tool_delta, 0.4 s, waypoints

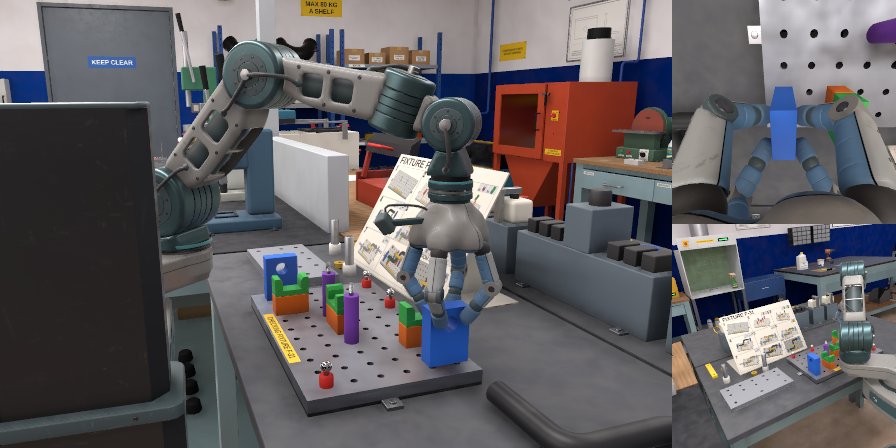R 155 293 743, 1 100 0, 45 0 89, 37, tips 0 -29 156, 27 0 156, 0 28 156, -28 0 156. Base. Camera 401, 0 22 98, 100 1 0

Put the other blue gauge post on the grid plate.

R500500506500500500486t500502499i495500498m500494498r505500498 B500500500
